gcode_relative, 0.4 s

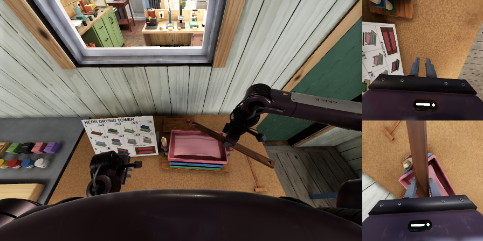R 385 -227 305, 1 0 -100, -84 54 0, 31. L 257 248 233, 6 0 -100, -100 1 -6, 16. Base. Head 0 54. Camera 127 -1 847, 58 0 -82, 0 -100 0

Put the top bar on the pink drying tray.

T1 G91 G1 X13.5 Y60.1 Z-0.6 A-0.3 B0.3 C13.1 S23.7
T2 G91 G1 X-0.1 Y0.3 Z0.0
